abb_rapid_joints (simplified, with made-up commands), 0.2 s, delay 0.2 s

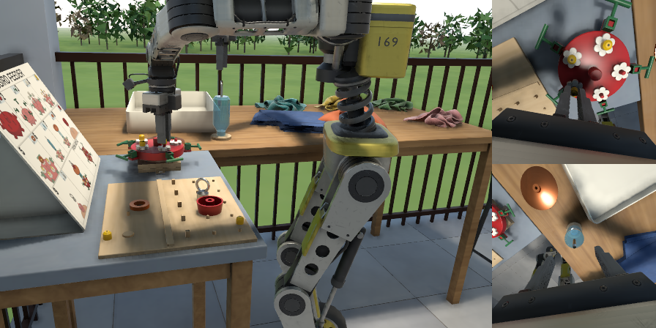R joints 128 61 -123 121 -74 83 -127, 368 -258 1047, 0 0 -100, 0 -100 0, 76. L joints 89 26 -107 90 -91 73 52, 460 95 890, 0 0 -100, -23 -97 0, 14. Torso joints 444. Base. Camera 157 1058 1163, 9 -94 -32, -99 -10 3
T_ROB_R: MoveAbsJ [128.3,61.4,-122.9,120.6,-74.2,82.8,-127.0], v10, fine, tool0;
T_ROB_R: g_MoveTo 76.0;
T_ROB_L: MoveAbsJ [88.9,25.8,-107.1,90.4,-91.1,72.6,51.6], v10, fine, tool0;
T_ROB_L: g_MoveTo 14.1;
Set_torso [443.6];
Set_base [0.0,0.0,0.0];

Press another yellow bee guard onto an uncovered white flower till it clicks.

T_ROB_R: MoveAbsJ [128.2,61.2,-122.9,120.3,-74.1,82.7,-127.1], v10, fine, tool0;
T_ROB_L: MoveAbsJ [87.4,25.3,-107.7,89.3,-92.2,71.3,51.3], v30, fine, tool0;
T_ROB_L: g_MoveTo 0.0;
Set_base [-0.1,0.0,0.0];
